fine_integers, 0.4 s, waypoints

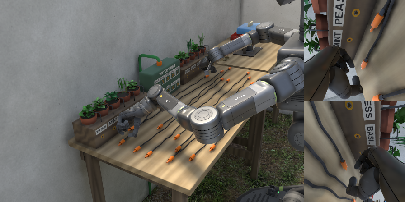R 582 -346 841, -8 -67 -74, 99 -12 -1, 11, tips 17 27 106, 18 63 106, 6 44 73, -10 41 65, -21 39 59. L 583 477 840, -5 67 -74, -100 -7 1, 11, tips 17 -27 106, 18 -63 106, 6 -44 74, -10 -40 66, -21 -39 59. Base. Camera -141 1270 1524, 53 -73 -44, -83 -56 -6
58202,-34575,84094,19101,17014,-7405,1087,1691,2735,10582,1810,6288,10620,586,4358,7334,-990,4069,6533,-2101,3941,5862,58286,47727,84043,-18653,17430,7253,1145,1706,-2689,10558,1813,-6319,10646,611,-4350,7395,-989,-4017,6564,-2116,-3891,5904,0,0,0

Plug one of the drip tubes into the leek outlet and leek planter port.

60208,-34702,83824,19830,16365,-7668,1066,1757,2773,10612,1770,6549,10785,615,4359,7456,-987,4000,6615,-2113,3942,5991,60400,47834,83652,-19046,17033,7400,1096,1713,-2783,10633,1699,-6532,10755,613,-4356,7450,-988,-4021,6683,-2102,-3891,6010,-7,1,-1
